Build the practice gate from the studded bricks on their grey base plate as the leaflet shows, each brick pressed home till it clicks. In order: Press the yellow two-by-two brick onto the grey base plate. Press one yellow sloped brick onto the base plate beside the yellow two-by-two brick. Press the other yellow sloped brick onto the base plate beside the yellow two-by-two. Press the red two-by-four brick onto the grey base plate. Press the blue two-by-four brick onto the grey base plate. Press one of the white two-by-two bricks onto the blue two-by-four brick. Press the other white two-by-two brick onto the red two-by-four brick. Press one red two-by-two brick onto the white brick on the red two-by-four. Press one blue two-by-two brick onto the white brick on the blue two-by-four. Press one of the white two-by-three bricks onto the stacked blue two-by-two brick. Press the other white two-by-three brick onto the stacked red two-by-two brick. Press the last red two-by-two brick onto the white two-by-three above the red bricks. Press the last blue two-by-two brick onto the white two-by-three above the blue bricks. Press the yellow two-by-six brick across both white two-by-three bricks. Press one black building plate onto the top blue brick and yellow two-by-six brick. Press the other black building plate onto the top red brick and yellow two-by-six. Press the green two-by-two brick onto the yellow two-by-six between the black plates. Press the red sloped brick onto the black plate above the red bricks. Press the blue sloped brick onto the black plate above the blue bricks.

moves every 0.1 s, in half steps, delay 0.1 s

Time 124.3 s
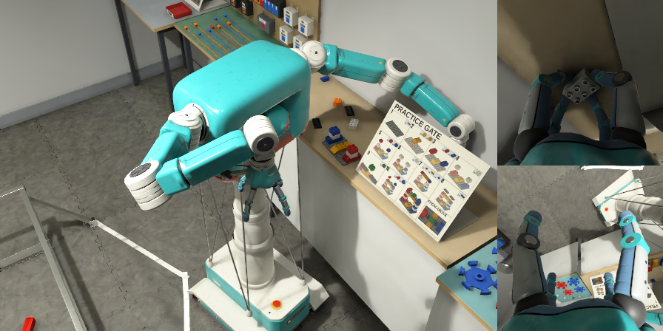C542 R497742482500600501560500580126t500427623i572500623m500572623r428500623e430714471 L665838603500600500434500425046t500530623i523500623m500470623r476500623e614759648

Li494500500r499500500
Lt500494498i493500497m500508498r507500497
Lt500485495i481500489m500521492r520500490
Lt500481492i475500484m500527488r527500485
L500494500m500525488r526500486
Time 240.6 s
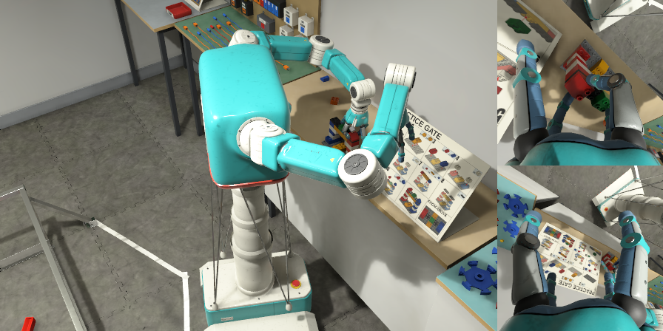C542 R586742534499600500471500596126t500427623i572500623m500572623r428500623e555714474 L581812631495599511409500458030t500522622i581500620m500478622r424500622e552756690

L499482499
L500468500t500501500i504500497m500498500r494500497
L499460501t500502500i507500495m500498500r489500493
L497464500i508500494r489500492
L497478500t500502501m500498501
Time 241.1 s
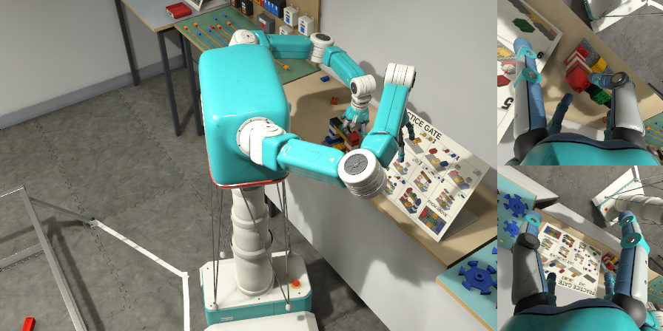C542 R586742534499600500471500596126t500427623i572500623m500572623r428500623e555714474 L581806631495599510409500458037t500525622i584500618m500474622r418500619e552754691

Li509500492r491500493
hold
Li507500494r495500496
Li503500498
Lt500507502i499500501m500494502r502500502
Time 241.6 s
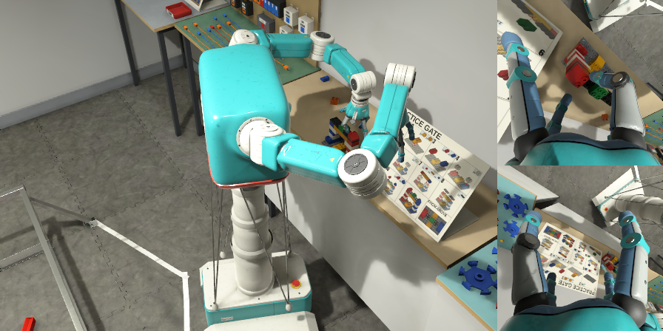C542 R586742534499600500471500596126t500427623i572500623m500572623r428500623e555714474 L580804631495599510409500458041t500527623i592500612m500472623r406500610e553752691

Lt500521504i492500506m500479504r509500507
Lt500534503i484500510m500465502r517500512
Lt500538498i482500510m500462498r520500512
Lm500473496
Lt500513496m500486496
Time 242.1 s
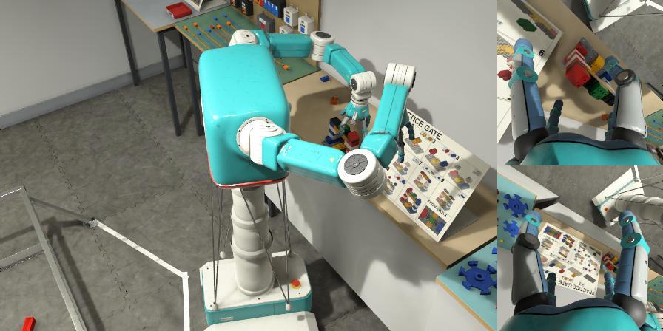C542 R586742534499600500471500596126t500427623i572500623m500572623r428500623e555714474 L580804631495599510409500458105t500560627i579500620m500441627r419500620e553752691

hold
hold
L498486513499496499500t500496499i495500500m500503499r505500500
L497478530499492499500t500488500i487500500m500512500r513500500e493484528
L494486554499486499500t500488500m500512500e485474549
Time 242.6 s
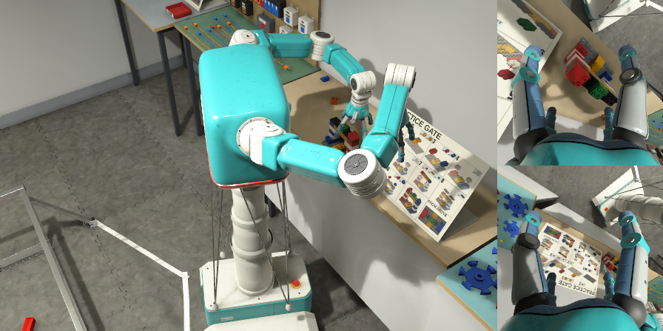C542 R586742534499600500471500596126t500427623i572500623m500572623r428500623e555714474 L580803632495599510410500457126t500572623i572500623m500429623r428500624e552752692

L492498575500482497500t500490499i489500499m500511499r510500499
L491508592499478496500t500493500i489500500m500511500r510500500
L489516601497476497500t500495500i488500500m500511500r511500500
L489518604497476497500t500495500i488500500m500512500r511500500
L490518606497476497500t500494500i488500500m500512500r511500500
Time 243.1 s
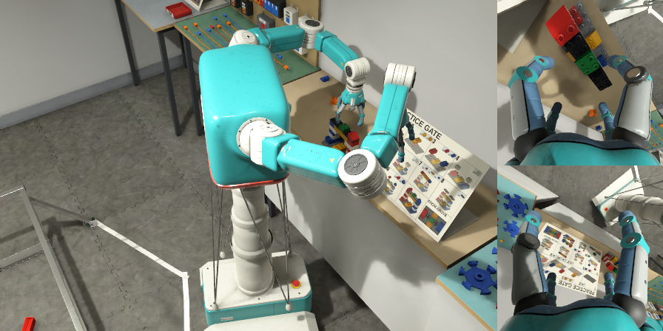C542 R586742534499600500471500596126t500427623i572500623m500572623r428500623e555714474 L579804653496600508419502442096t500556623i553500623m500447623r446500624e543749710

L490520606499476496500t500493500i488500500m500512500r511500500
L491520603499476496500t500492500i488500500m500512500r512500500
L491518603497476497500t500491500i488500500m500512500r512500500e431504552
L490518606497476497500t500491500i495500500m500505500r507500500
L490518606499476496500t500489500i495500500m500505500r506500500
